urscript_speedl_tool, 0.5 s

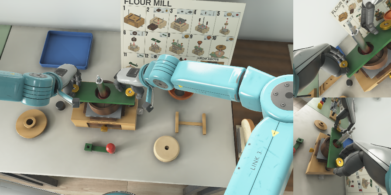R -41 748 364, 0 100 0, -85 0 53, 47, tips 15 16 125, 24 78 126, 7 77 126. L -221 749 375, 0 100 0, -14 0 -99, 22, tips 16 -27 124, 24 -64 125, 7 -65 125. Base. Camera 918, 1 91 42, 100 -2 0

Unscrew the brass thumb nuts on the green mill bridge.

speedl(in_tool([-0.005, -0.016, -0.078, -0.10, 0.01, 0.56]), a=5) # right
rq_move(130) # right
set_thumb([0.000, 0.000, 0.000]) # right
set_index([0.000, 0.000, 0.000]) # right
set_middle([0.000, 0.000, 0.000]) # right
speedl(in_tool([0.000, 0.000, 0.000, 0.00, 0.00, 0.00]), a=5) # left
rq_move(234) # left
set_thumb([-0.001, 0.007, 0.003]) # left
set_index([0.000, 0.000, 0.000]) # left
set_middle([0.000, -0.001, 0.000]) # left
set_base([0.000, 0.000, 0.000])
